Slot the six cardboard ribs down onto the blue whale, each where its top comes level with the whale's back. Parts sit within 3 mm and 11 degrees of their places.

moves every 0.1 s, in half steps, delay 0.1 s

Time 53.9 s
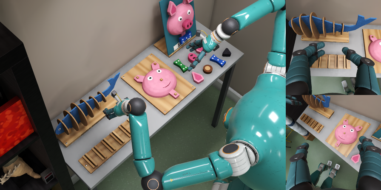C556 R557871555435575488507522597126t500425646i512574647m488574647e661823597 L472887496455577545570500571045t500532645i512470647m488469647e516883409

hold
hold
hold
hold
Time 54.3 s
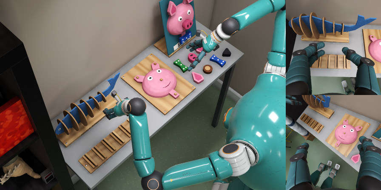C556 R557871555435575488507522597126t500425646i512574647m488574647e661823597 L472887496454577545570500571045t500532645i512470647m488469647e516883409

done
